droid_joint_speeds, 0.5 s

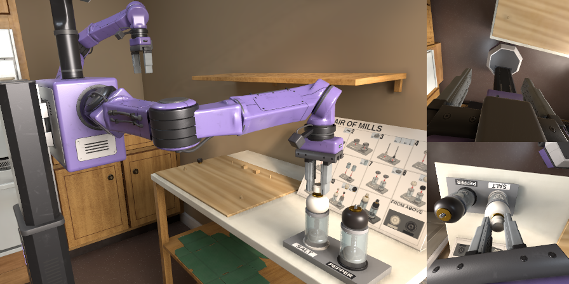R joints 131 91 52 81 -54 -114 14, 418 -624 171, 0 0 -100, -24 97 0, 25. L joints 153 43 71 107 93 129 -164, 351 150 456, 0 0 -100, 0 -100 0, 94. Torso joints 732. Base. Camera -198 -1058 475, 57 79 -24, 80 -60 -5

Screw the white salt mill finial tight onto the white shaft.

[-0.01, 0.00, 0.00, 0.00, 0.00, 0.00, 1.99, 0.80, 0.00, 0.00, 0.00, 0.00, 0.00, 0.00, 0.00, 0.00, 0.000, 0.000, 0.000, 0.000]
